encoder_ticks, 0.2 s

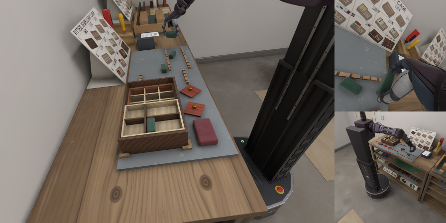R joints 71 98 -112 101 31 -32 86, 333 -535 985, 0 0 -100, 78 -63 0, 58, tips 13 2 105, 20 73 106, 5 72 106, -9 34 51, -18 33 46. Torso joints 829. Base. Camera 600 443 1319, -15 -72 -68, -96 27 -7
2852,3161,777,3201,2401,1681,3023,58,13,2,105,20,73,106,5,72,106,-9,34,51,-18,33,46,829,0,0,2048

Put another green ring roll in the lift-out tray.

2843,3139,795,3284,2357,1669,2990,43,13,7,106,20,71,106,5,69,105,-9,34,52,-18,33,46,829,0,0,2048
